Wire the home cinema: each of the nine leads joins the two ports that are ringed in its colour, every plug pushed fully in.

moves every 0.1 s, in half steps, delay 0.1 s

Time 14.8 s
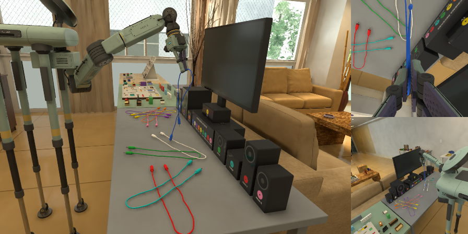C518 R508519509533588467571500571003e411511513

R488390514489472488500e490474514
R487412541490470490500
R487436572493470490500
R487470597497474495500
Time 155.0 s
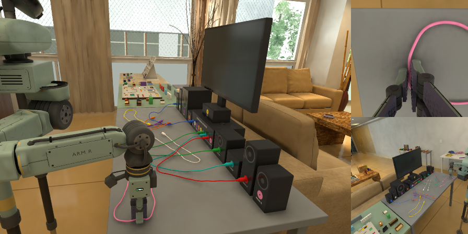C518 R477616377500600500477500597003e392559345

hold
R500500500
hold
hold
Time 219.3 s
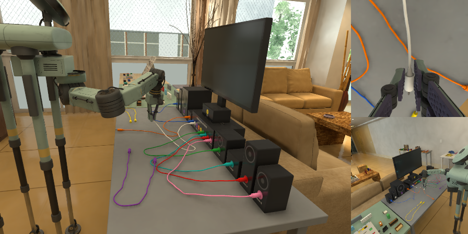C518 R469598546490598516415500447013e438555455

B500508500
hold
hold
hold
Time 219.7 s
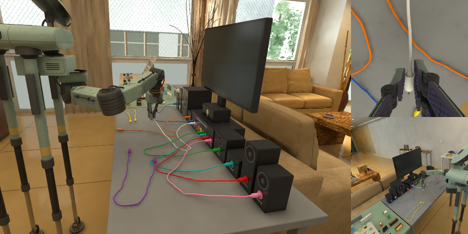C518 R468598550490598517415500447013e437555459

hold
hold
hold
R503500515500508500500
R507500534500520500500
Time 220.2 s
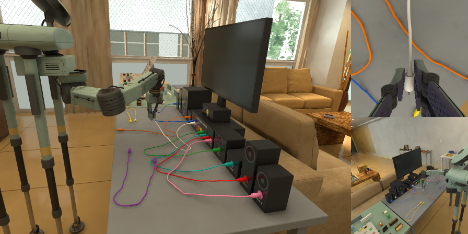C518 R468598550490598517415500448013e438555460

R510502559500532500500
R515504580500544500500e539480548
R518504595500554500500e545470564
R520502606502560499500e547466577
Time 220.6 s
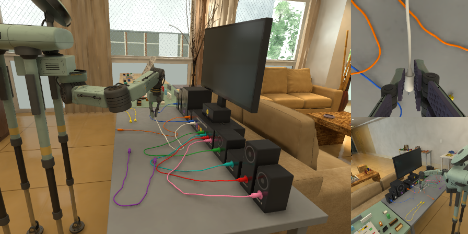C518 R471599564494598518404499473013e446551471

R519502611500562497500
R520502608500562497500
R520502608502562499500
R522502612502564499500e533474606
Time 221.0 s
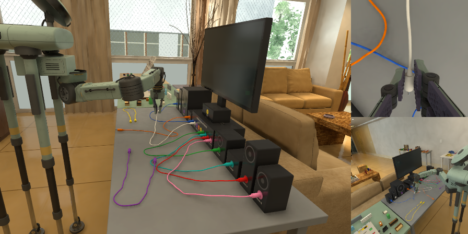C518 R476599588504598518402500519013e456545491

R521504610502562499500e525472612
R519502611502562499500e518478617
R521502610502562499500e512486621
R521502607502562499500e504490624
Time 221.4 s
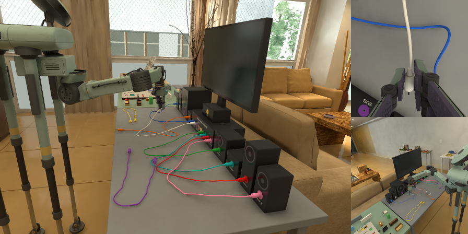C518 R479600609510598515417500556013e460541510

R521502610502564499500e496496630
R521504607502562499500e487504628
R525510602502556499500e480512624
R531516586500546497500e474516609
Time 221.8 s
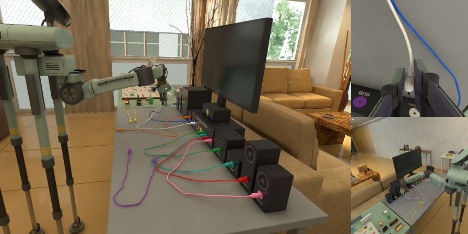C518 R484601633516598509452500588013e459540538

R539524558500530497500e479522581
R545532532502514499500e487526548
R544526513502504499500
R536516506
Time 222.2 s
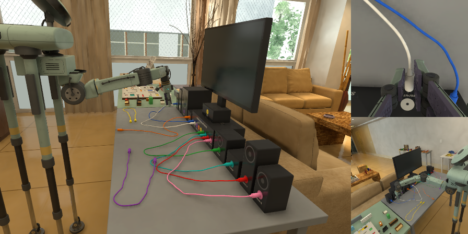C518 R493606647518598505474500597013e454546558

R518506502500500500500
R506502501
hold
hold
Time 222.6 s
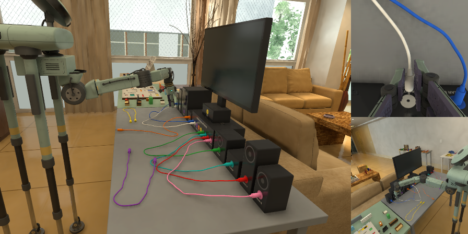C518 R496607647518598505474500597013e454547559

R508500501
R516500501500502500500
R517502503
R515500504
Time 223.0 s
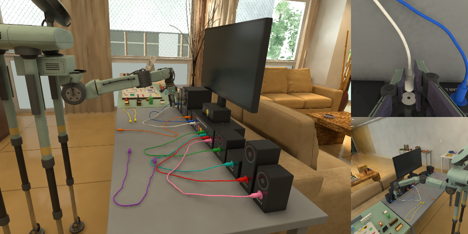C518 R499608648518598505475500597013e453548561

R513500505
R515500504
R518500505
R521500505
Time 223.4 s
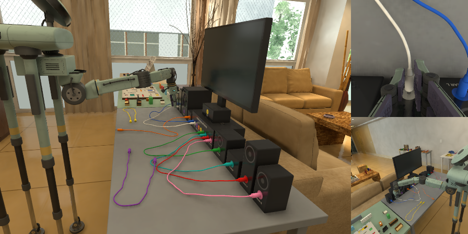C518 R502608648517598505475500597013e452549564

R523500506500500497500
R526500506
R525502504
hold
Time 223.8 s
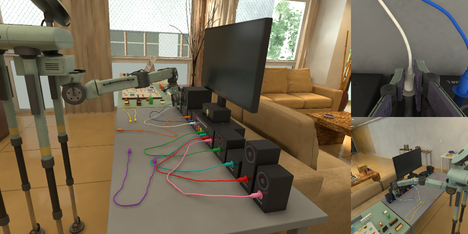C518 R503607649516599503475501597014e450550567

hold
hold
R510500500
R502498499502500496510
R500498497502500496500
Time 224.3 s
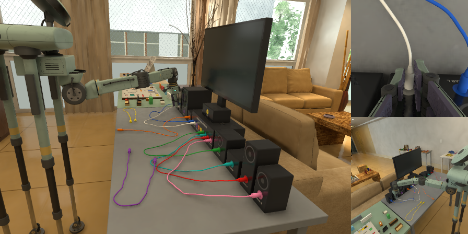C518 R503607649517599504475500597013e451550567

hold
hold
hold
R500496500
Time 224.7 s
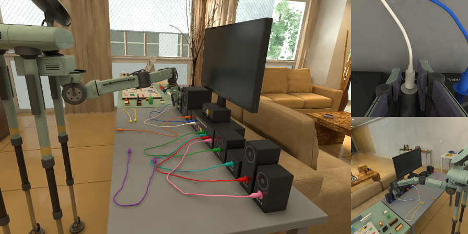C518 R503607649518598505475500597023e452549565

R498492501
R494502499500502500500
R492516499502504499500
R494516499
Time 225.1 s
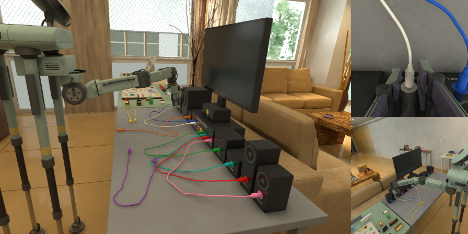C518 R503607649519598505476500597023e452549565

Re500492500
hold
hold
R500502500
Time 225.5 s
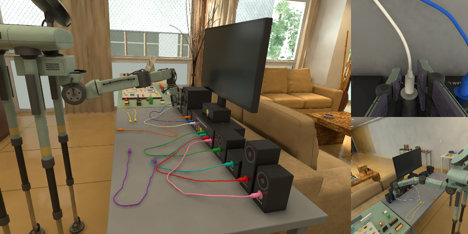C518 R502609649519598505477499597023e452548563

R500502500500500500477
hold
hold
hold
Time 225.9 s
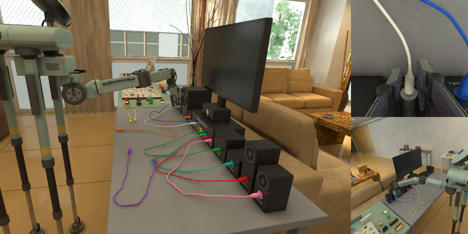C518 R502609649519598505477499597019e452549563

hold
hold
hold
hold
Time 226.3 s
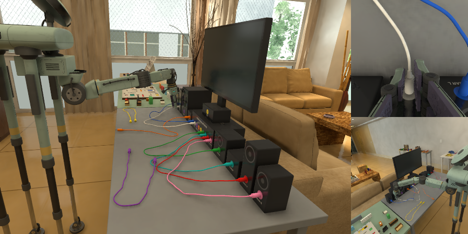C518 R502609649519598505477499597013e452549563

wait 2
R506500501
R512500504
R518500505
R522500504500500497500
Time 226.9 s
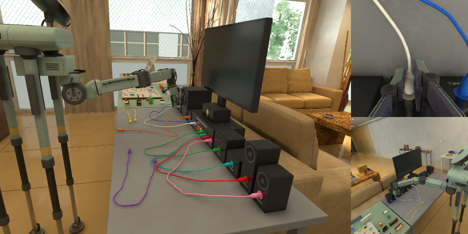C518 R502609649518598504477500597013e451549566

R522500504
R522500504
hold
hold
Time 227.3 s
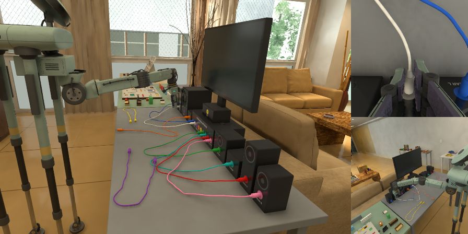C518 R502609649517599503477501597013e450550567

R510500500
R502500499503500493510
R499500498
hold
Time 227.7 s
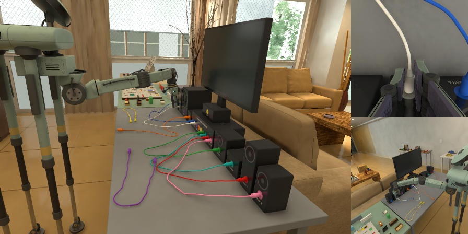C518 R503609649519598504477500597015e452549565

hold
R500500500500500500500
hold
R497500500
hold
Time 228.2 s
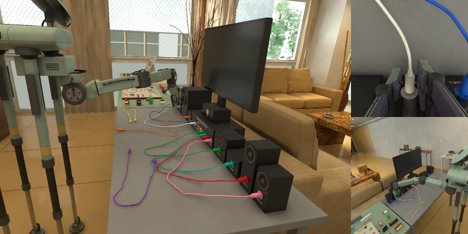C518 R502609649519598505477500597023e452549564

hold
hold
R500500500500500500477
hold
hold
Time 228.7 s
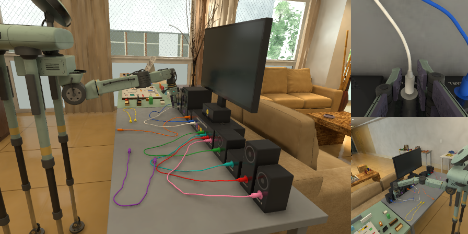C518 R502609649520598505477500597018e452549564

hold
hold
hold
hold
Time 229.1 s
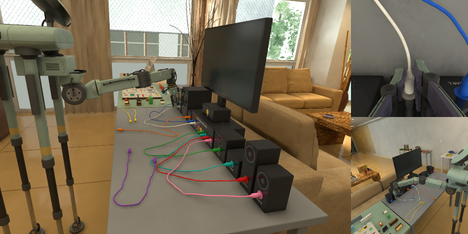C518 R502609649520598505477500597013e452549564

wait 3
R506500501
R511500502
R518500505
R522500504
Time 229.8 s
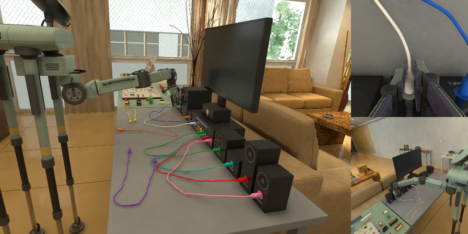C518 R502609649519598504477500597013e451549565

R522500504
hold
hold
hold
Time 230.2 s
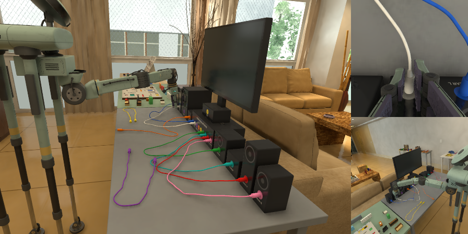C518 R503609649517598503477501597013e450550567

R506500501
R490500497
R474498494
R454498491
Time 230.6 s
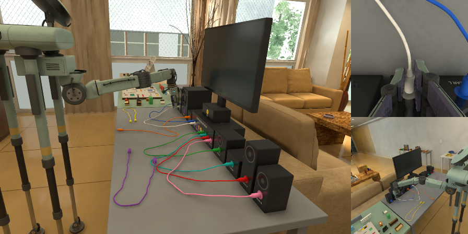C518 R501609648520598505477500597013e453549562

R434502485e515482462
R429510482e516482460
R423508481e514486464
R427494483e508482470
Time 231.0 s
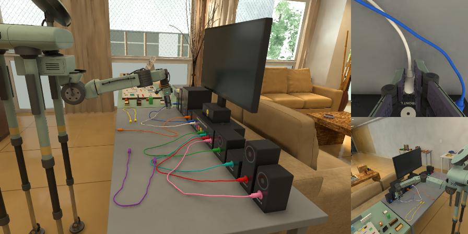C518 R488610646520598505477500597013e455546556

R451452490e499466484
R485414496e490456497
R513400501500500503500e487460509
R532410507500498503500e485470520
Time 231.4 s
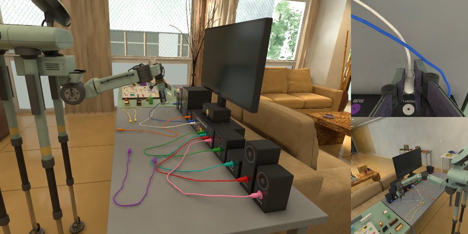C518 R481595644519598505477500597013e455537552

R562450515498496504500e482494537
R584494519498496504500e482520554
R569538515500496503500e491536540
R540562509e501538516
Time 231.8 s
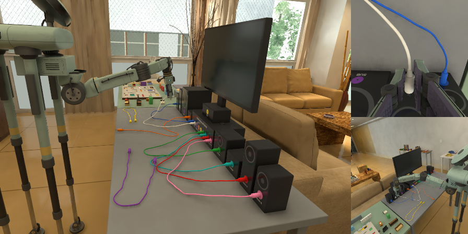C518 R495592647515599504474500597013e452540561

R518572505e507538500
R506570501e510534493
R497556500e509524491
R493540497e507516493
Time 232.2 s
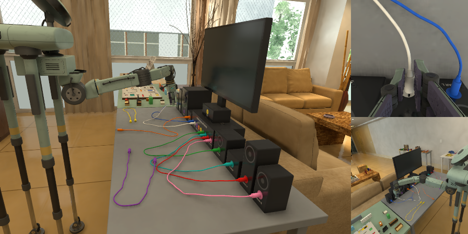C518 R497606647516599504474500597013e453547561

R494520499
hold
hold
hold
R508500501500502500500
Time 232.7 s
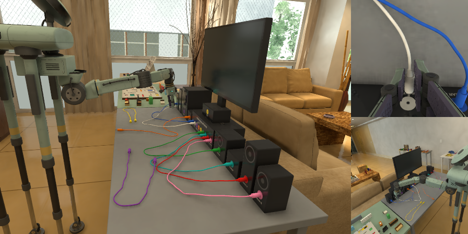C518 R497609647516599505474500596013e454548560

R515502504500504497500
R516502506
R515500504
R514500502
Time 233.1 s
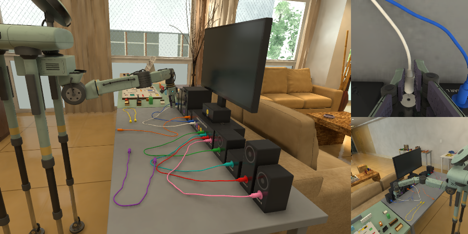C518 R499609648517598504475500597013e453549562

R514500502
hold
hold
hold
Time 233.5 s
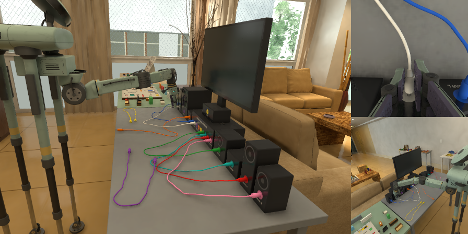C518 R501609648517598504476500597013e452550564

hold
R500500500500500500510
hold
hold
hold
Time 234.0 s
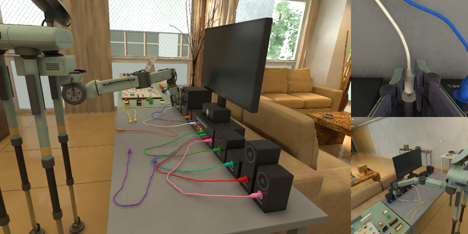C518 R501609648517598504476500597021e452550564

hold
R497500500500502497500
R497500500502504496500
R497498500
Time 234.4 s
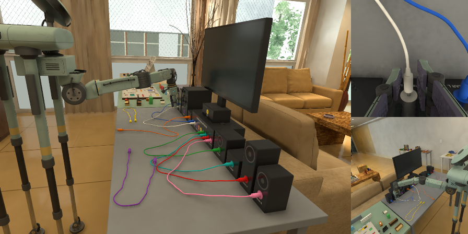C518 R501609648518598504476500597023e452549563

hold
hold
R500502500500500500478
hold
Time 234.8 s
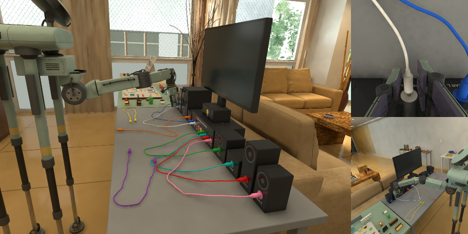C518 R501609648519598505477500597023e453549562

hold
hold
hold
hold
